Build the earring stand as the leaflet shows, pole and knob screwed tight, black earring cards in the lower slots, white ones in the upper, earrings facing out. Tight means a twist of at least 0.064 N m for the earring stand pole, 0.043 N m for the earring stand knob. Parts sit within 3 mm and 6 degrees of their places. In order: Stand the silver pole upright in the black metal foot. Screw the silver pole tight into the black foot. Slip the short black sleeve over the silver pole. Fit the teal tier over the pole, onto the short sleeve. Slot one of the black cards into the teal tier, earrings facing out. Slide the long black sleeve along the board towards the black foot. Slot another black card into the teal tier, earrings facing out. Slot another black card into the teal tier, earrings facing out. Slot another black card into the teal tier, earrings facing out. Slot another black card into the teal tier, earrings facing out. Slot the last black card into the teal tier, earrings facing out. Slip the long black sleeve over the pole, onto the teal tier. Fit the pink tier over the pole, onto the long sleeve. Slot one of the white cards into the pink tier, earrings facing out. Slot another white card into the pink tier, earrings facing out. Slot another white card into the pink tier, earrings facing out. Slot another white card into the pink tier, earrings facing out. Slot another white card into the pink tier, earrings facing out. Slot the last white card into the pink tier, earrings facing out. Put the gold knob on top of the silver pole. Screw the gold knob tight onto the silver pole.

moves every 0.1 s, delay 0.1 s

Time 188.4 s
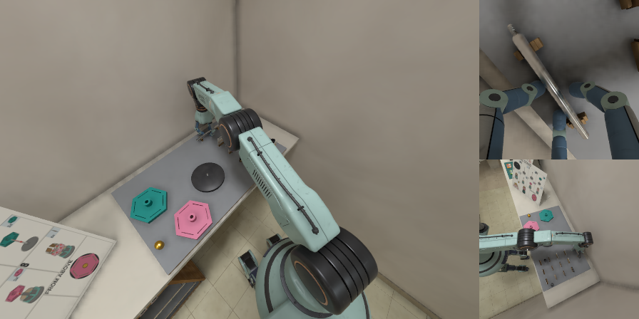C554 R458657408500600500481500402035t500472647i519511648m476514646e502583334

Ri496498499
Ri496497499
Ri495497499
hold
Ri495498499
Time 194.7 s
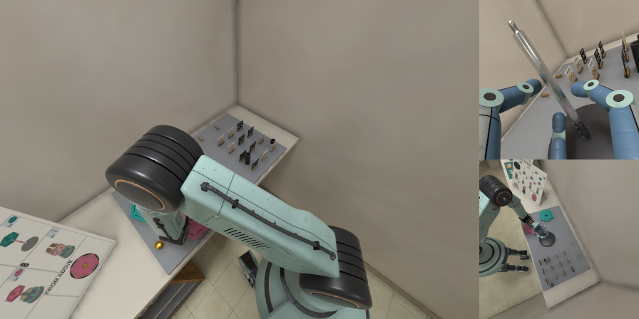C554 R465637338521499598550586490046t500469647i527515646m473516647e473553281

R494498484499500500500t500501499i499500500
R494489484492500500500
R495478489484500501500
R498466496473499501500
R500459502465499501500
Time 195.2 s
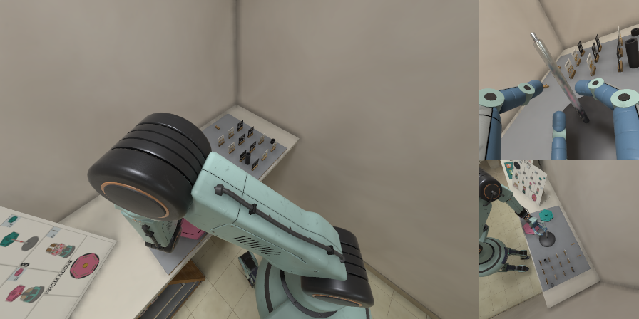C554 R462629332520523595550581470044t500470646i526515646m474515647e486535275

R503459505459498502500
R504462506456497503500
R504466508455495504500
R505474511457493505500
R506478515458493506500
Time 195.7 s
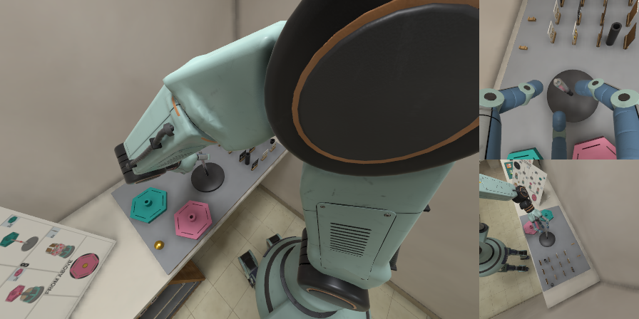C554 R464612335512586550551538423044t500469646i526515646m474515647e525513275

R506482516461493506500
R503487514466493506500
R501496509476495505500
R501503504486497503500
R501503501494499501500
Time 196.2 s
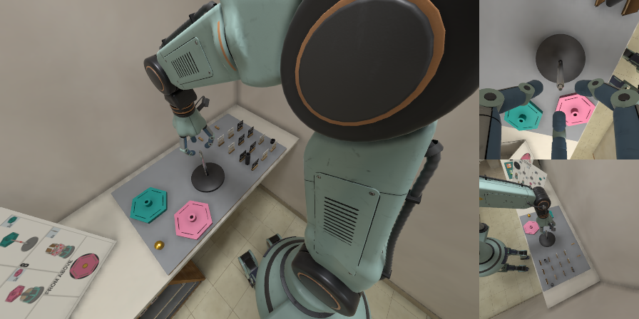C554 R466607339501600501557500418044t500469646i526515646m474515647e525515283

hold
R500501499500500500500
hold
R500502500t500504500i496498500m505497500
R500508500
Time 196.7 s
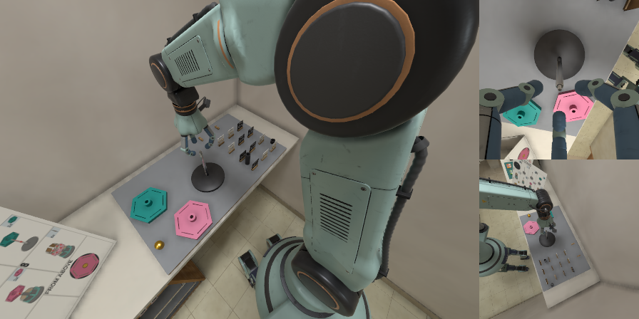C554 R466608339500600500557499418043t500470646i525515646m475515647e525515283

R501515501t500504500i496498500
R501517501t500504500i496498500m505497500
R501517500t500504500i496498500m505497500
R500514500t500504500i496497500m505497500
R500510500t500504500i496497500m505497499
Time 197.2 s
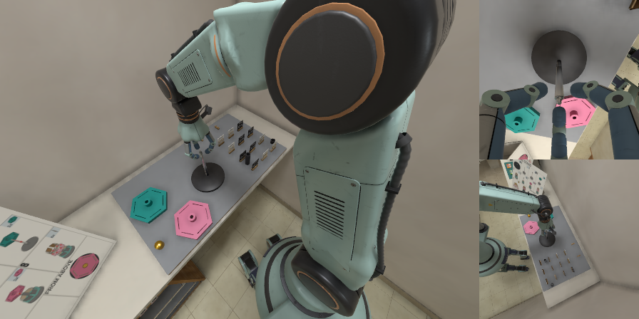C554 R466616340500600500557499418028t500477646i519512646m482510647e523517286

R500505500t500504500i496497500m505497499
Rt500504500i496498500m505497500
Rt500504500i496498500
Rt500504500i496498500m504498500
Rt500504500i496498500m504497500
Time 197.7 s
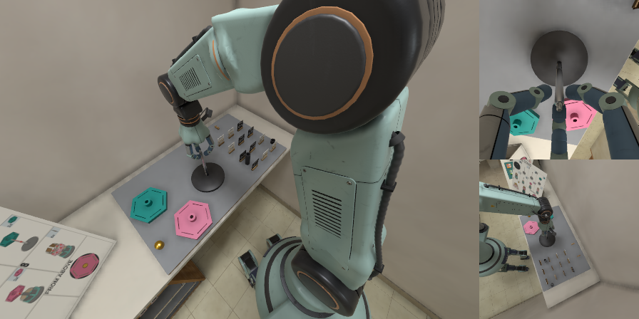C554 R466617340500600500557499418016t500483646i514508647m488507647e523517286

Rt500504500i496497500m505497500
Rt500504500i496497500m500500499
Rt500504500i496497500m500500499
Rt500504500i500500499
R500500500500507500500t500501499i497498498m504498498
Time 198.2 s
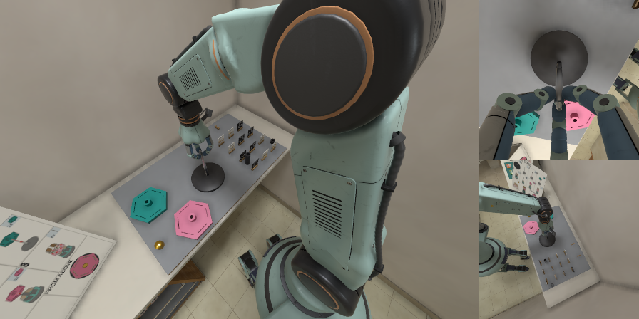C554 R466617340500600500557499418010t500488647i511506647m488507647e523517286

R500500500500528500500t500505497i491495495m511494495
R500500500500546500500t500509495i484491491m517490491
R500500500500553500500t500511494i483491490m516490490
R500500501500555500500t500511494i483492490m516490490
R500500501500556500500
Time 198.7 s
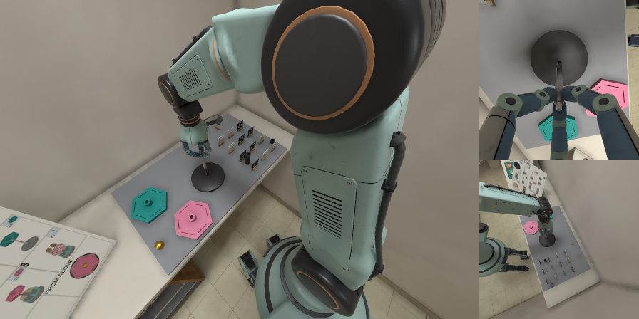C554 R466618339500600500481500402007t500489646i510505646m491506646e523517286

R500500500500555500500
R500500500500555500500i482493490m515489490
R500500501500554500500
R500500501500555500500
R500500500500555500500
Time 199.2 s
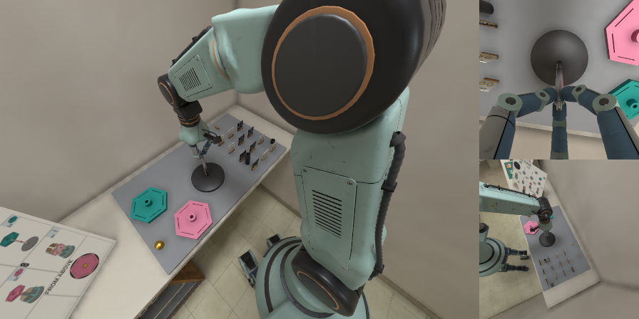C554 R466618340500600500405500468007t500489646i510505646m491506646e523517286

R500500500500555500500
R500500500499555500500
R500500500499555500500
R500500501500555500500
R500500500500555500500
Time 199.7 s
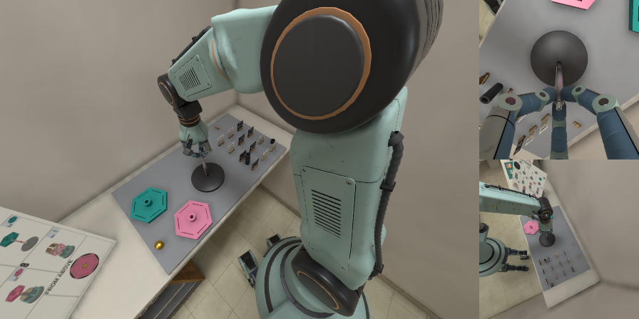C554 R466618340501600499424501565006t500488646i510505646m491505646e522517286

R500500500500556500500
R500500501500555500500
R500500500500554500500
R500500500500554500500
R500500500500555500500
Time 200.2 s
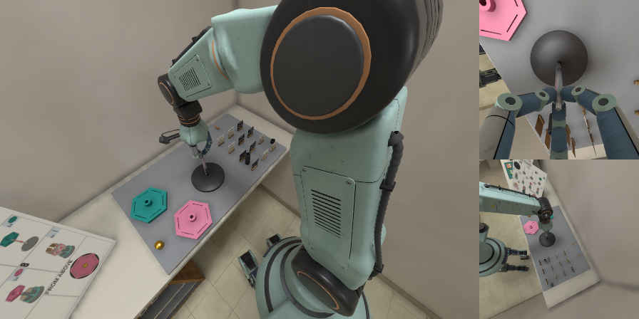C554 R466618340501600499519500598006t500488646i510505646m490505646e522517286

R500500500500555500500
R500500500500555500500
R500500500500555500500i483494490
R500500500500555500500
R500500500500555500500
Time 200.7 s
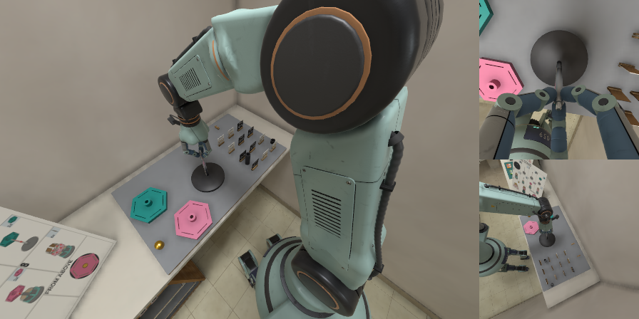C554 R466618339500600499595500532006t500488646i510505646m490505646e523517286

R500500500500555500500
R500500500500555500500
R500500501500549500500
R500500501500528500500
hold
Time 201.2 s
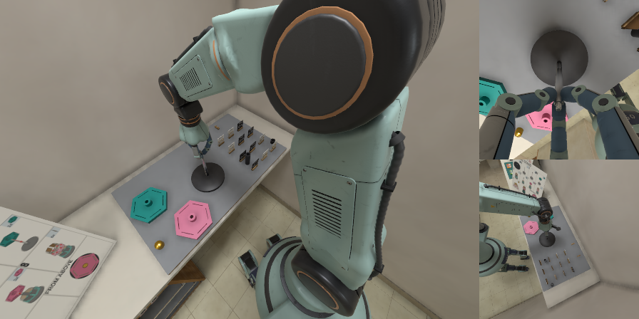C554 R466618340500600499586500449006t500488646i510505646m490505646e523517286

R500500500500501499500
hold
Rt500509495i486497492m513492492
Rt500505498i491498496m507495496
R500500501500499500500t500501499i498500499m502499499
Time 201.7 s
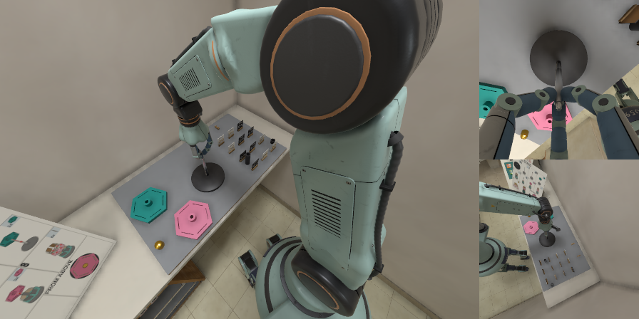C554 R466618339501600499586499448007t500488646i510505646m490506647e522517286

R500500501500498500500t500498500i501500500m499501500
R500500500t500496500i503501500m498501500
R500500500500493500500t500494500i506503500m495503500
R500500500500472500500t500494501i506504500m494503500
R500500500500454501500t500497501i504503500
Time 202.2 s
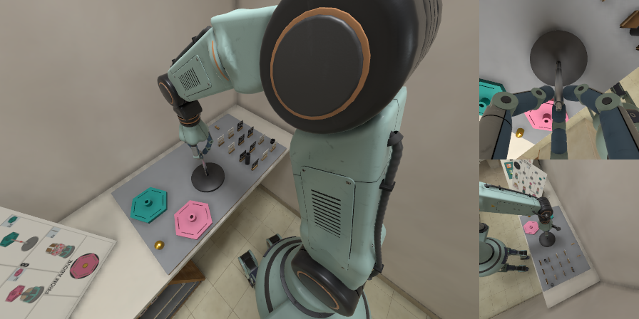C554 R466618340501600499595499467018t500482646i515508646m485508647e522517286

R500500500500447501500m498501500
R500500500500445500500
R500500500500445500500
R500500500500446500500
R500500500500445500500
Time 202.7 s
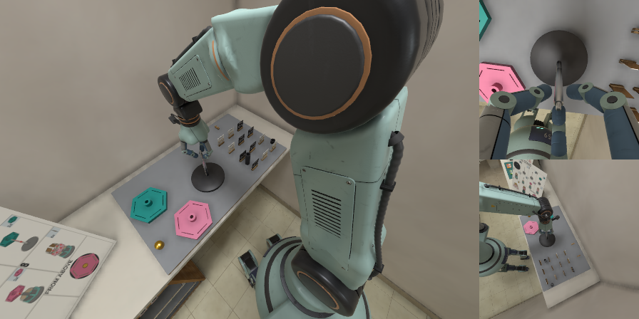C554 R466618340501600500577500563022t500481647i516509646m483509647e523517286

R500500500500445500500
R500500500500446500500
R500500500500445500500
R500500500500445500500
R500500500500445500500
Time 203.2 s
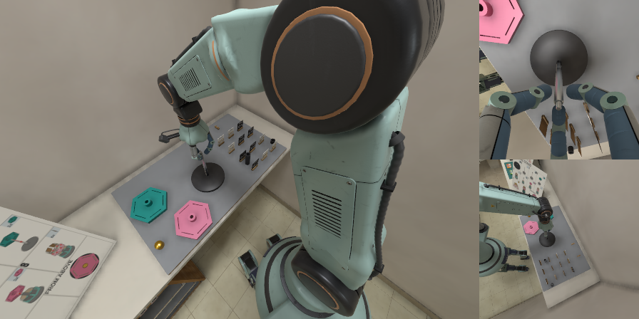C554 R466618340501600500484500599022t500481647i516509646m483509647e523517286

R500500500500445500500
R500500500500445500500
R500500500500445500500
R500500500500445500500
R500500500500446500500
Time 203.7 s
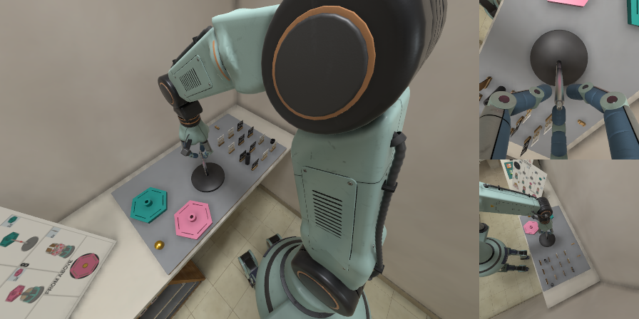C554 R466618340500600500407500536022t500481647i516509646m483509647e523517286

R500500500500445500500
R500500500500445499500
R500500500500445499500
R499500500500446500500
R500500500500445500500
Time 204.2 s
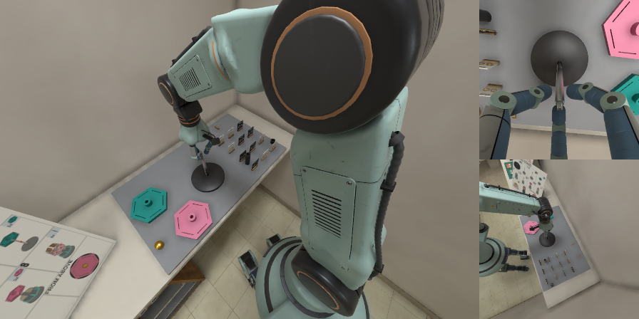C554 R466618339501600500421500438022t500481647i516509646m483509647e523517286

R500500500500445500500
R500500500500445500500
R500500500500445500500
R500500500500453500500
R500500500500473500500
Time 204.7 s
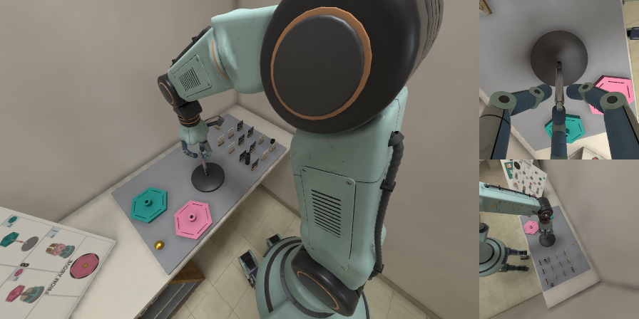C554 R466618340501600500510499400022t500481647i516509646m483509647e522517286

R500500500500492500500
hold
hold
R500500500500501500500t500505500i496498500m505497500
R500500500500502500500
Rt500505500i496498500m505497500
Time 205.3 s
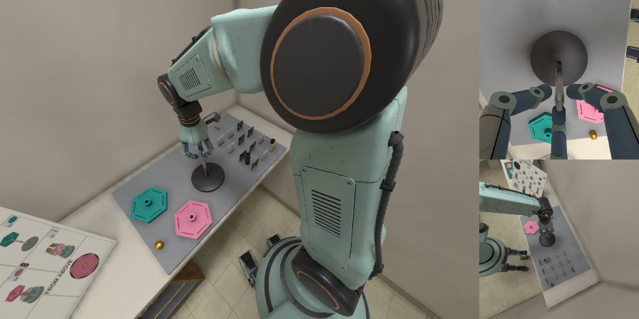C554 R466618340501600500516499401018t500483647i515509647m485508647e522517286

R500500500500504500500t500505500i496498500m506497500
R500500500500523500500t500505500i496498500m505497500
R500501500500544500500t500505500i496497500m502500499
R500501500500553500500t500503498i497498498m504497497
R500501500500555500500t500507495i491495494m510493493
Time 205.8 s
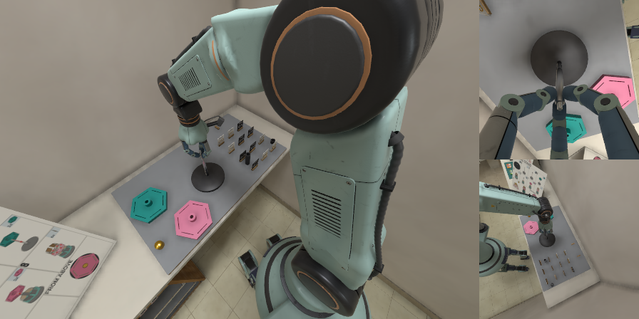C554 R466618340501600500471500404009t500489648i512506647m489507648e523517286

R500501500500555500500t500512493i485493490m516489490
R500500500500554500500t500514493i483492490m517488489
R500500500500555500500t500513493
R500500500500554500500
R500500500500554500500
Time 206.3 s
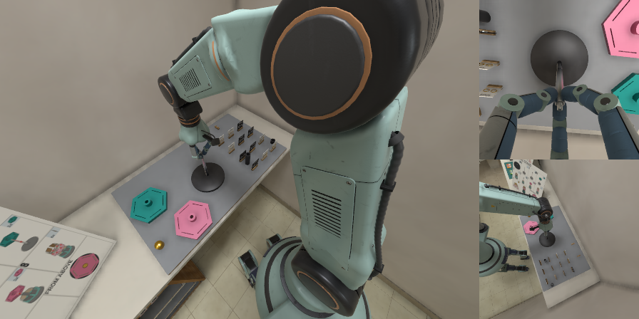C554 R466618340501600500403500477006t500489646i511505646m491506646e522517286

R500500500500554500500
R500500500500556500500
R499500500500555500500
R499500500500555500500
R500500501500555501500
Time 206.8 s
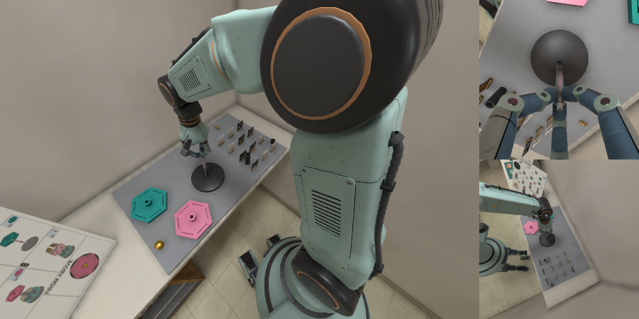C554 R466618339501600500430501572006t500489646i511505646m491506646e522517286

R500500501500555501500
R500500500500554500500
R500500501500555500500i483494490m515489490
R500500501500555500500
R500500501500555500500
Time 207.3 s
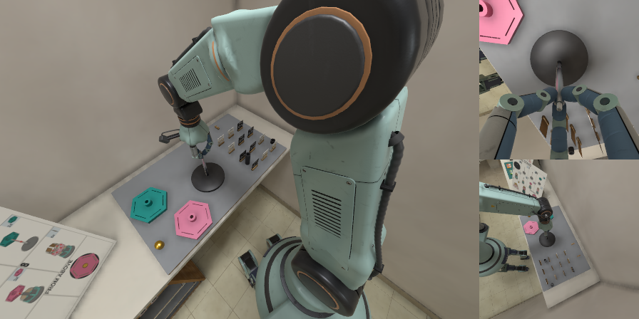C554 R466618340501600500527500596006t500489646i510505646m491505646e523517286

R500500501500554500500
R500500501500555500500
R500500501500555500500
R500500501500554500500
R500500500500554500500
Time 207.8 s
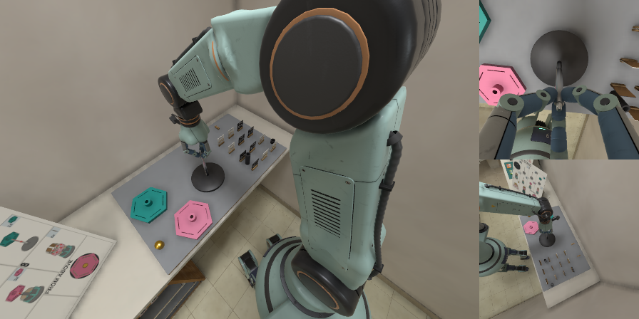C554 R466618340500600499597500526006t500489646i510506646m490505647e522517286

R500500500500555500500
R500500500500550500500
R500500500500531500500
R500500500500512499500
Rt500511495i487495493m513490492
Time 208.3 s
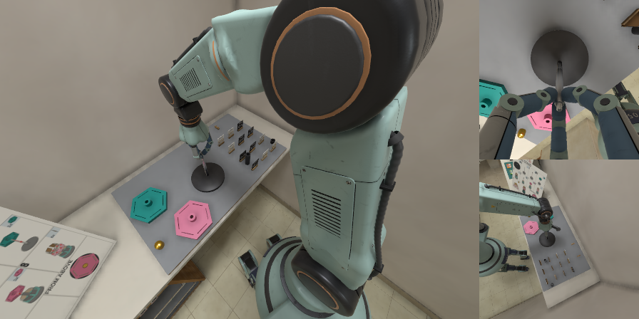C554 R466618339500600499586500449006t500489646i510506646m490505647e522517286

Rt500509495i489496494m511492493
Rt500507497i492497496m508494495
R500500500501499500500t500503499i497499499m503498499
R500500500500498500500t500499500i501500500m499500500
R500500500500498500500t500497500i503501500m498501500
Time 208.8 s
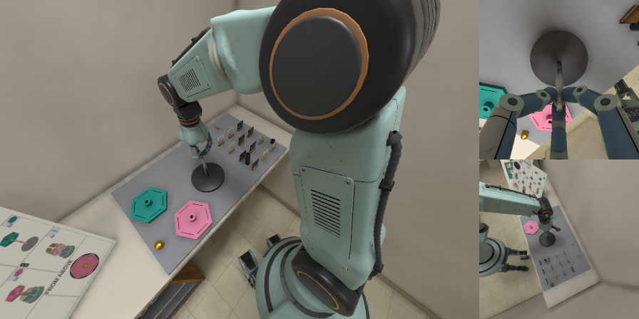C554 R466618339501600500586499449008t500488647i511506646m489506647e522517286

R500500501500495500500t500495499i504502499m496502499
R500500500500477500500t500493499i506504499m494504499
R500500500500457500500t500495500i504502500
R500500500500448500500m497502500
R500500500500446500500i501500501
